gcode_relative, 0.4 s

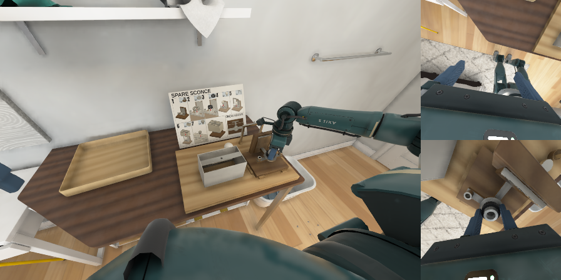R 421 -410 111, 0 0 -100, 74 -67 0, 39. L 311 292 378, 0 0 -100, 0 -100 0, 110. Base. Camera 108 -26 574, 70 -23 -68, -31 -95 0

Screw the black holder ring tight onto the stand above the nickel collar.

T1 G91 G1 X-0.1 Y0.1 Z-1.2 A0.0 B0.0 C13.5 S50.9
